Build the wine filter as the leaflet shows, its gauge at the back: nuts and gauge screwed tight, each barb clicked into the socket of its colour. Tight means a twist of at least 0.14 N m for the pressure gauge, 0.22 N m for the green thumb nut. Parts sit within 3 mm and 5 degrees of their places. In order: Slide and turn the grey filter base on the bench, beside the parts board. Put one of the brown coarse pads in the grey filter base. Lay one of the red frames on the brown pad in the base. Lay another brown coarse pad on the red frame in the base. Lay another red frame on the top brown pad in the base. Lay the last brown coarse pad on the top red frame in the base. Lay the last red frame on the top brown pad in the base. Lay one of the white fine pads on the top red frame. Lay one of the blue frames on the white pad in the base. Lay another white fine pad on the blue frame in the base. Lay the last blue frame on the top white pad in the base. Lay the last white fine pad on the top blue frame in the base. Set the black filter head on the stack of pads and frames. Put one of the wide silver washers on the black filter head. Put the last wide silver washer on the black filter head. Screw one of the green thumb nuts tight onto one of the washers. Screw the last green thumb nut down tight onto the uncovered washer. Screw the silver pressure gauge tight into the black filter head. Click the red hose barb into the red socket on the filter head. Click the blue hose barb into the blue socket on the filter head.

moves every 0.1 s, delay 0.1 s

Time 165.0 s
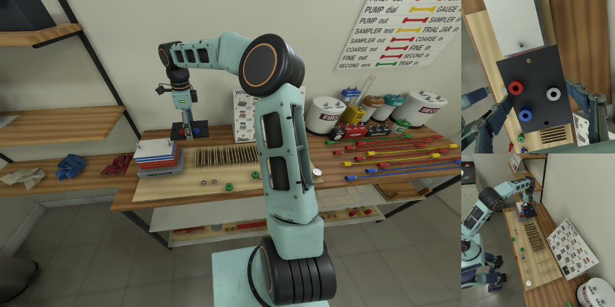C546 R457598388499600501485498599109e519519325

B497537500
B497538500
B497537500
B497537500
B497536499
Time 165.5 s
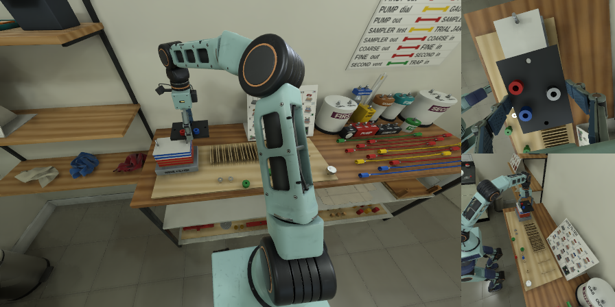C546 R457598388499600501485498599109e519519325

B497535499
B498533500
R500499500 B498531500
B498528500
B498524500
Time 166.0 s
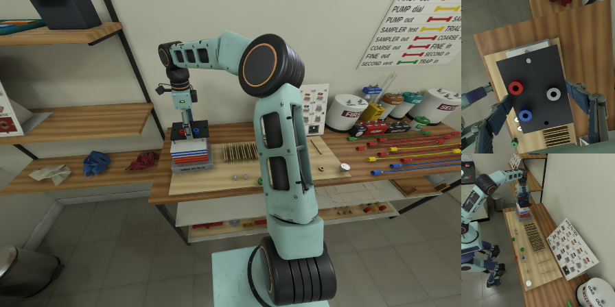C546 R457598388499600501485499599109e520519325

B498520500
B499516499
B499512500
B499507500
hold
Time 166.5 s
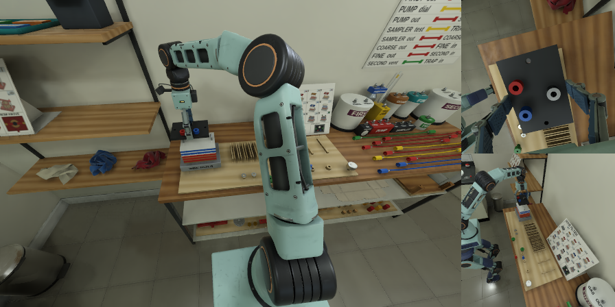C546 R457598388499600501485499599109e519519325

hold
hold
hold
hold
R504502501
R509505501
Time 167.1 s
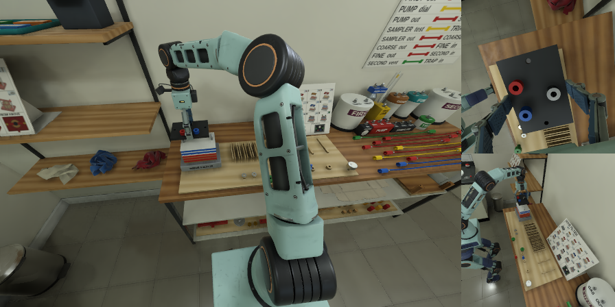C546 R457599388499600501485498599109e520519325

R513507502499501500500
R514508501499501499500
R510507501
R504504501
R501502500
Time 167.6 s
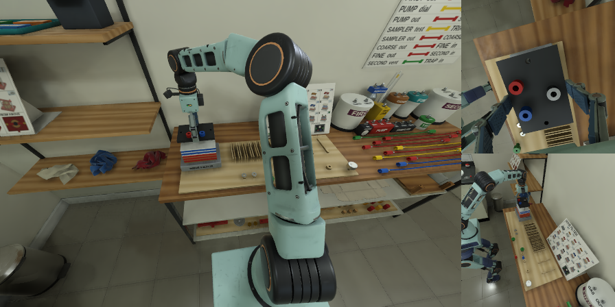C546 R463602389500600501486499599109e522519325

R500502500
hold
hold
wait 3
R501502499
R501505499
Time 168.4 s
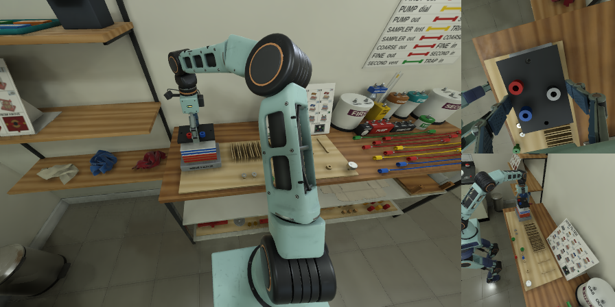C546 R463604389500600501486499599109e522519325

R500507500
R500508500
R500508500
R500505500
hold
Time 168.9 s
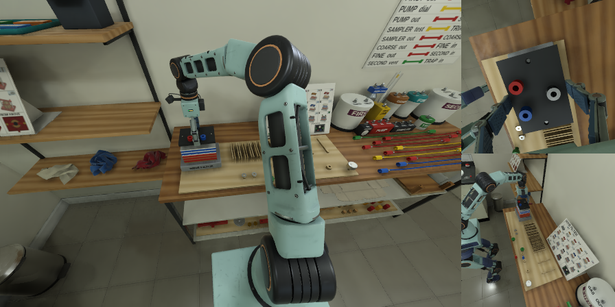C546 R463608389500600501486499599109e522520326

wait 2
R500500500
R500501500
R500504500
R500506500
R500508500
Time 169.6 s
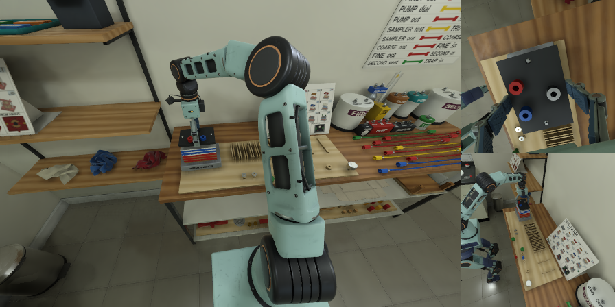C546 R463609389500600501486499599109e522520326

R500509499
R500507499
R500504500501501500500
hold
R500500500
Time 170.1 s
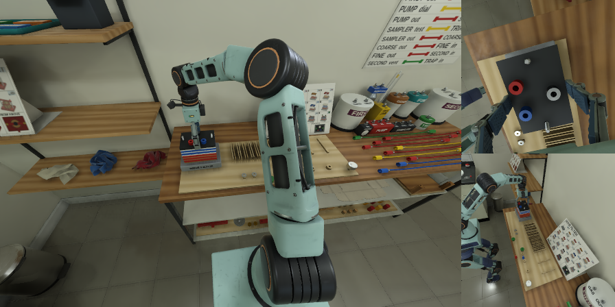C546 R463613389500600501487499599109e522521327

hold
hold
R500501500500500501517
hold
hold
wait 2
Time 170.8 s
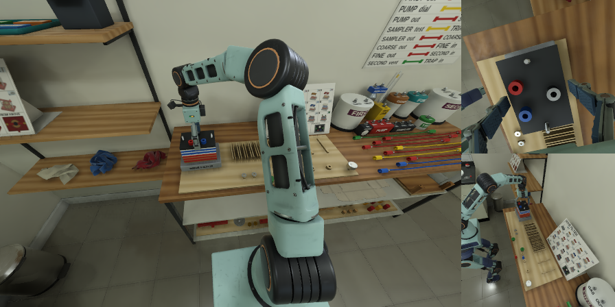C546 R463614389500600501487499599126e522521327

hold
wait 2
R500495500
R501487500500500500460
R504477498500503500460
R510470495500508500460
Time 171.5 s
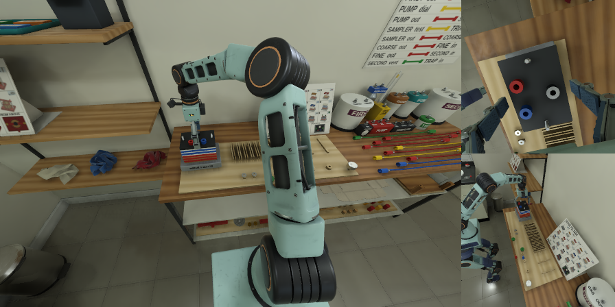C546 R463610389500600501487499599123e523519325

R521470489500517499460
R530476484499525499460
R537490481499531500460
R540506481499533500460
R540522480499533500473
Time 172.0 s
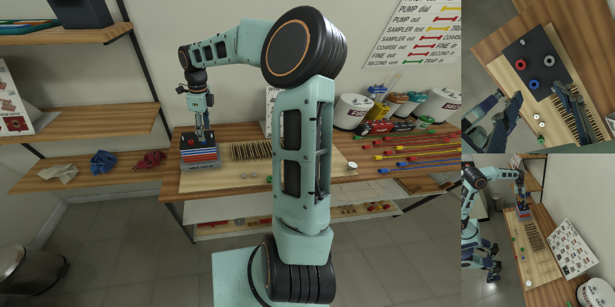C546 R478599381500600501530499595055e529507310

R539533480499533500500
R540539480499533499500
R539540481500532499500
R539541481500533500500
R539540480500532500500
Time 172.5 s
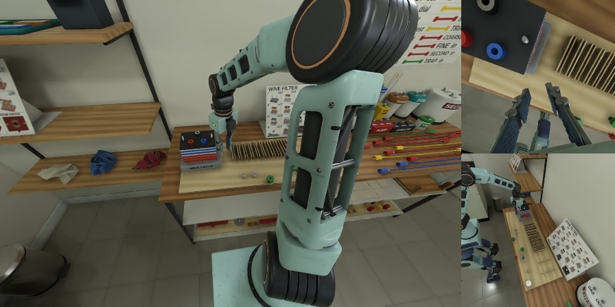C546 R499618370501600501580499560036e533503302

R538539481499531500500
R534535483499528500500e508502504
R525526487500521499500e507502504
R516517491500514499500e503502503
R507507496500506500500
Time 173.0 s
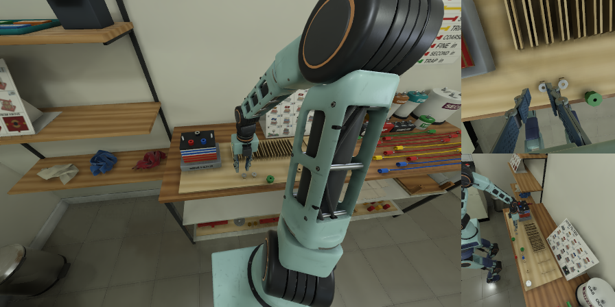C546 R516636362501600500599499514036e536503303

hold
hold
hold
R500504500
R501508500
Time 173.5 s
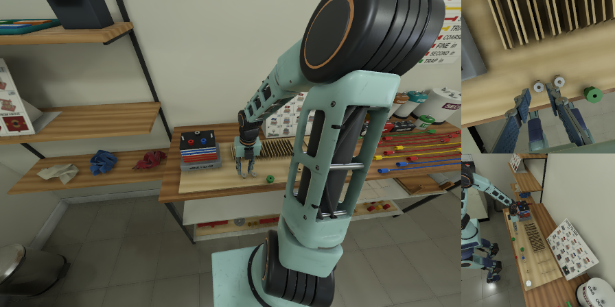C546 R518637361500600500599500511036e536504304

R501512500
R500514500
R500511499
R500506500
R500503500
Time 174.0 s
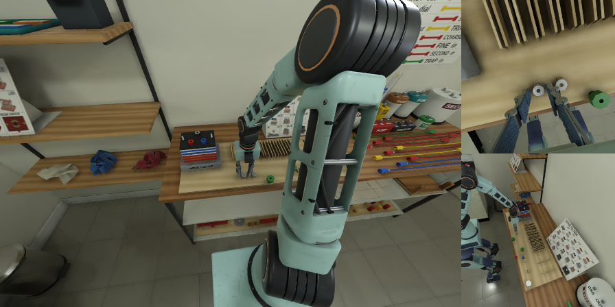C546 R518643361500600500599500511036e536506308

hold
hold
R500500500500501500464
hold
hold
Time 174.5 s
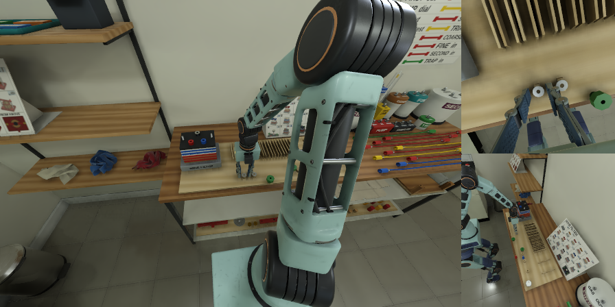C546 R518644361500600500599500511033e536506308

hold
hold
hold
hold
hold
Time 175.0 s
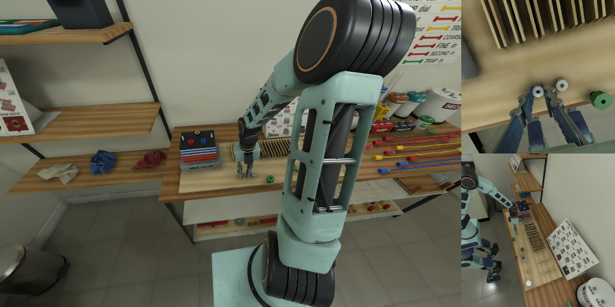C546 R518644361500600500599500511023e536506308

R500495500
R498488502
R493478506
R487470511
R480464517
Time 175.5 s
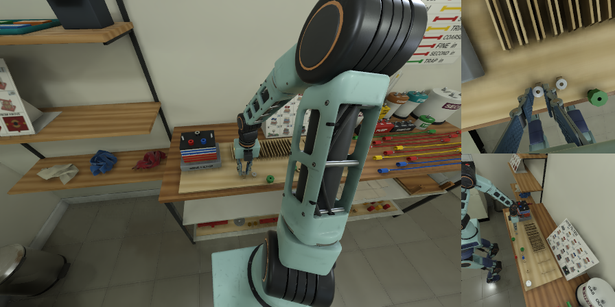C546 R516637363500600500599500510023e535503303

R475461521
R472460523
R471460524
R471460524
R471461525
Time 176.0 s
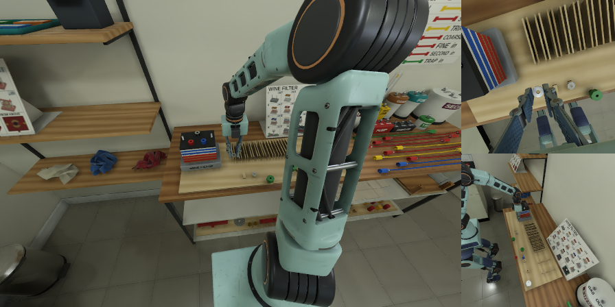C546 R502615374501600500599499511023e531503303

R470464526
R468468528
R467477528
R469486527501499501500
R476494521
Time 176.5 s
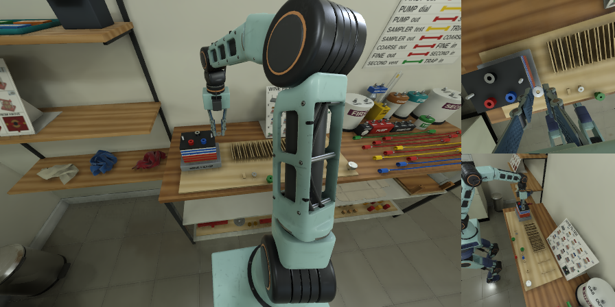C546 R485598389501600500599499511023e524510314

R484499514
R492500507
hold
hold
hold
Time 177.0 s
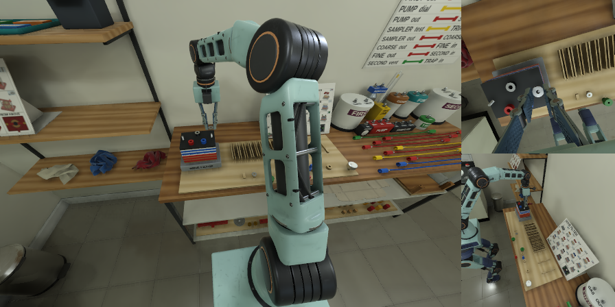C546 R479597394500600501599500511023e522513318

R500504497
R500508494
R501509493500500499500
R501508495
R500507497
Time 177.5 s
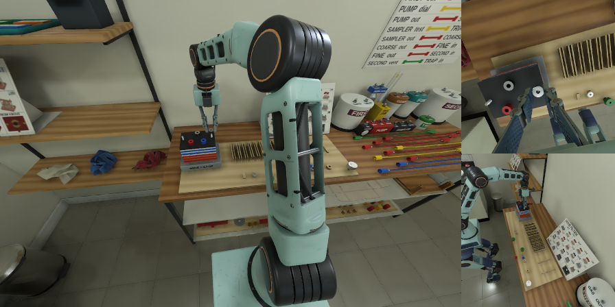C546 R479600392501600501599499511023e522512316

R500506499
R500507500
R500508500
R500507500
R500506500
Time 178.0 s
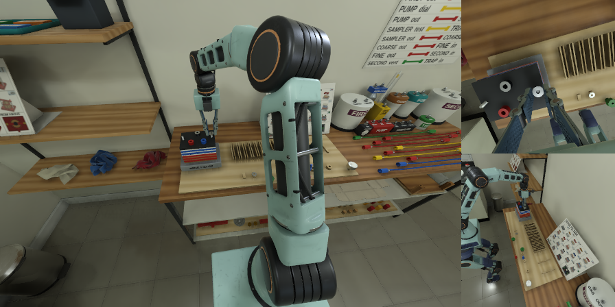C546 R479604391501600501599499511023e522512317

hold
hold
hold
R500502500
R500505500
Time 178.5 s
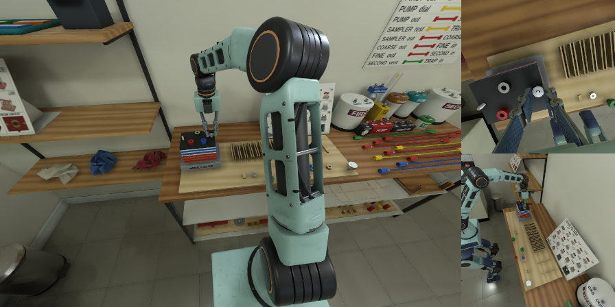C546 R479606391501600501599499511023e522512317

R500506500
R500505500500500500515
R500503500500500500512
hold
hold
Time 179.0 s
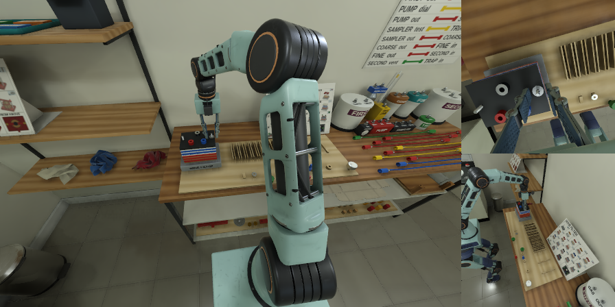C546 R479608391501600501599499511035e522513318

hold
hold
R500495500
R500489500
R501481499
R504477497e506495494
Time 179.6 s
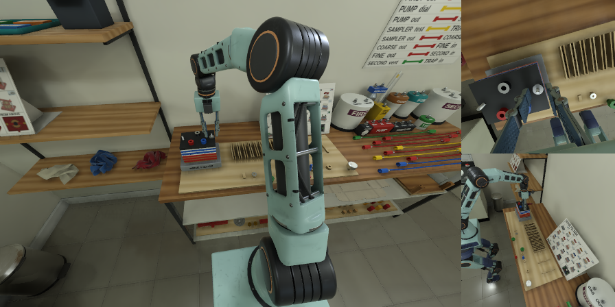C546 R479603391501600501599499511035e522512316

R514480492
R525489487
R533504481
R539518478
R541528477
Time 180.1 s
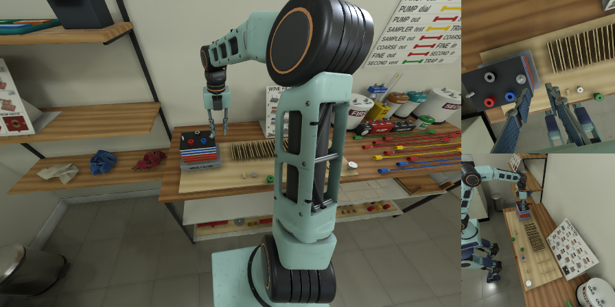C546 R493601383500600501599499511035e529505306

R541533477
R539534478
R540535478499500499500
R539535478
R538536479
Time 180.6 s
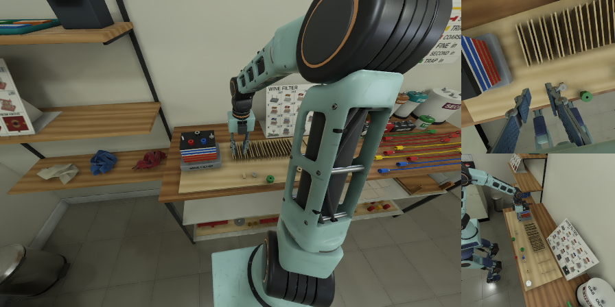C546 R515620371501600500599499511035e535502300

R535535480
R532533482
R524524487
R515515491
R507507496
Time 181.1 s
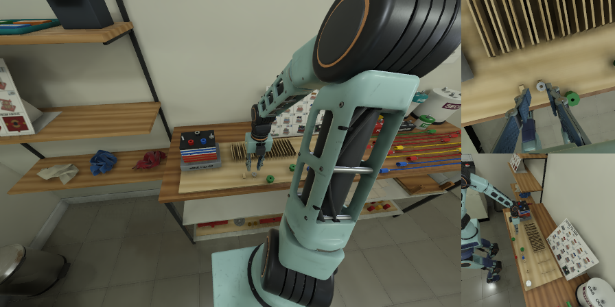C546 R530635363501600500599499512035e539503301

R502502499
hold
hold
R500504500
R500509500
R499515500
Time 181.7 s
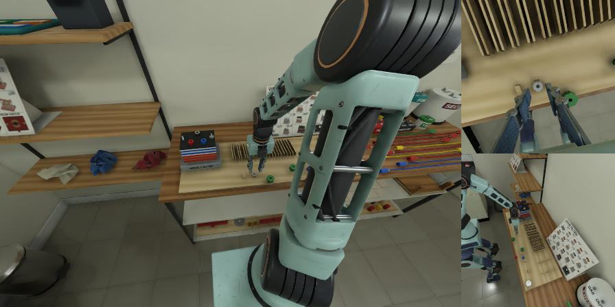C546 R531637362501600500599499512035e540503303

R499517500
R500514500
R500508500
R500504500
hold
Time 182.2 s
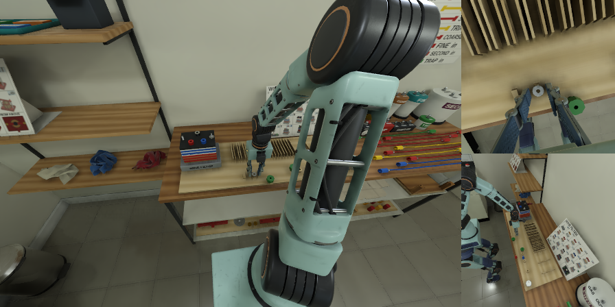C546 R530643362501600500599499512035e540506307

hold
R500499500500500500465
hold
hold
hold
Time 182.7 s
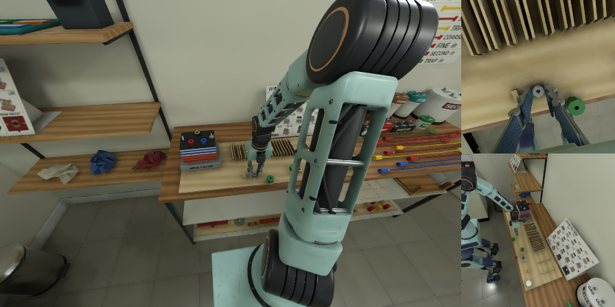C546 R530644362501600500599499512023e540506307

hold
hold
hold
hold
R499495500
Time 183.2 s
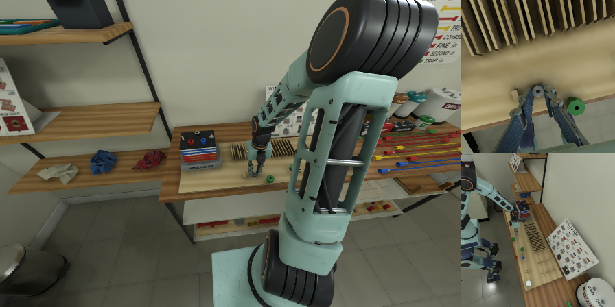C546 R530644362501600500599499512023e540506307

R496487501
R487476504
R478468507
R468463510
R461461513
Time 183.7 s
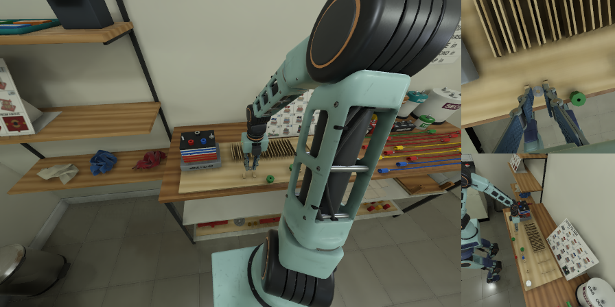C546 R521630365501600500599499512023e536502300

R458459514
R457460514
R458461514
R457461514
R455465514e492505512
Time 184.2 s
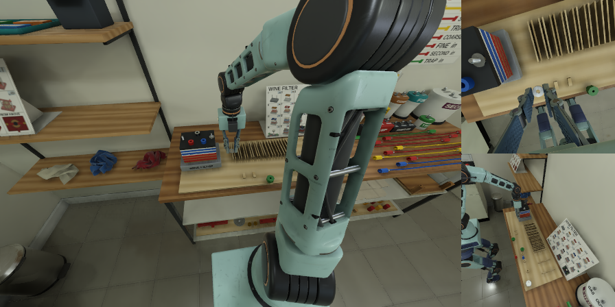C546 R498608373501600500599499511023e529501299

R453470516
R450479517
R445486518
R444493519
R444496519
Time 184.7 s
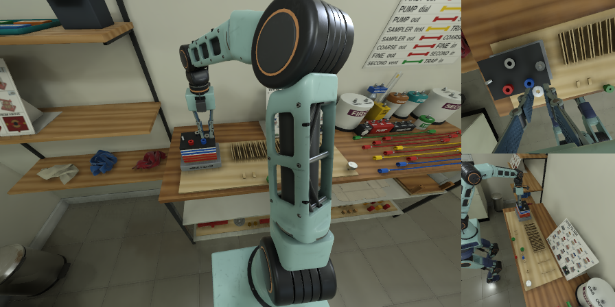C546 R470596382502600500599498511023e519509312

R446500518
R450503516
R463504513
R477504508
R490502504
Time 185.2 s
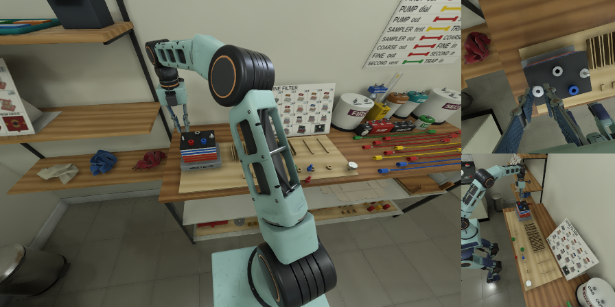C546 R447597389502600500599498511023e505522323

hold
hold
R500500500
R500501500
R500504496
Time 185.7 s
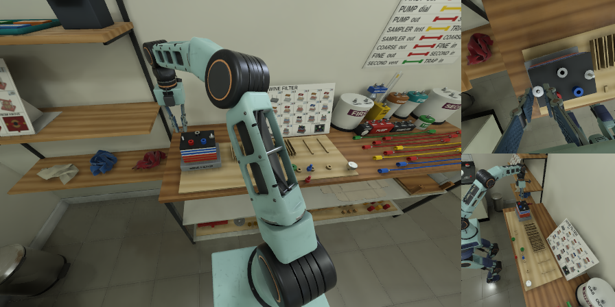C546 R446598389501600501599499511023e504523324

R501507493
R501507492
R500506494
R500506497
R500506499
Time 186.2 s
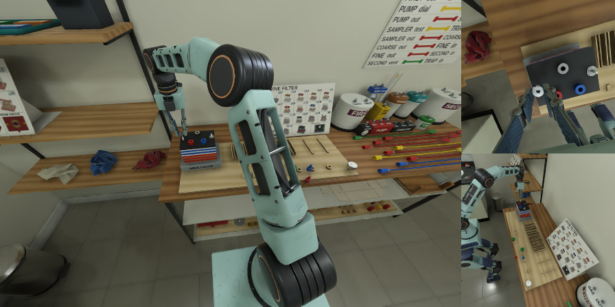C546 R446601386501600501599499511023e505521322

R500507500
R500508500
R500507500
R500506500
hold
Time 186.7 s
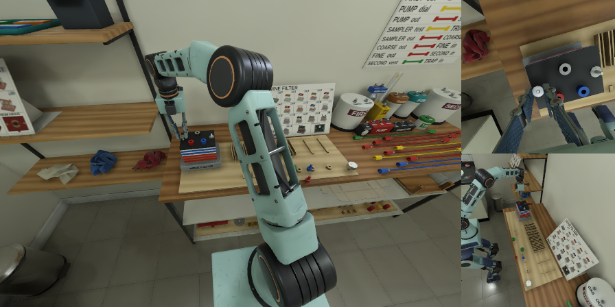C546 R446605386501600501599499511023e505521323

hold
R500500500
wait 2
R500502500
R500505500
R500506500
R500505500500500500514
